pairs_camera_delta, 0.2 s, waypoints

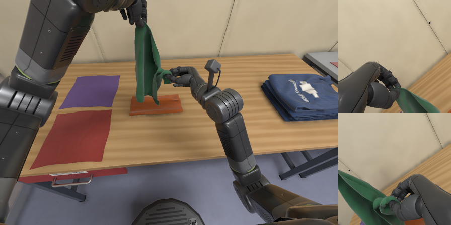R -2 -125 500, -90 -12 43, 37 -72 59, 0, tips 16 47 121, 21 60 126, 4 58 125, -13 54 122, -28 56 109. L -76 -244 391, 4 20 98, -9 98 -19, 0, tips 16 -46 122, 22 -57 125, 4 -55 124, -13 -51 122, -28 -53 110. Base. Head -6 49. Camera 1389, 0 -64 -77

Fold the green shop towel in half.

R: position x=+1 y=+0 z=+0 grip=+4 thumb thumb_x=+0 thumb_y=-12 thumb_z=+3 index index_x=-1 index_y=+0 index_z=+0 middle middle_x=+1 middle_y=+4 middle_z=+1 ring ring_x=+0 ring_y=+7 ring_z=+0 little little_x=+0 little_y=+6 little_z=+0 | L: position x=+0 y=+0 z=+0 thumb thumb_x=+2 thumb_y=-13 thumb_z=-5 index index_x=-2 index_y=+13 index_z=-5 middle middle_x=+0 middle_y=+3 middle_z=-1 ring ring_x=+0 ring_y=+0 ring_z=+0 little little_x=+0 little_y=-1 little_z=+0 | base forward=+0 left=+0 turn_left=+0.0
